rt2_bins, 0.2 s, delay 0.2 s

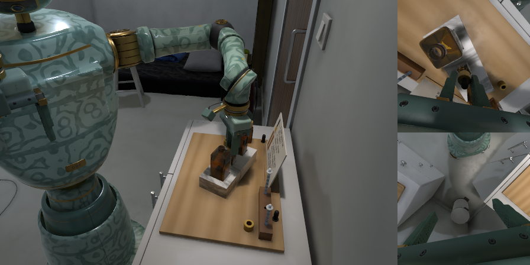R 390 -131 314, 0 0 -100, 0 100 0, 110. L 456 356 109, 0 0 -100, -91 43 0, 28. Base. Camera 881 -142 600, -62 54 -56, 66 76 0

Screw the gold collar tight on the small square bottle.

0 128 128 128 128 128 128 0 128 128 128 129 127 128 255 128 128 128
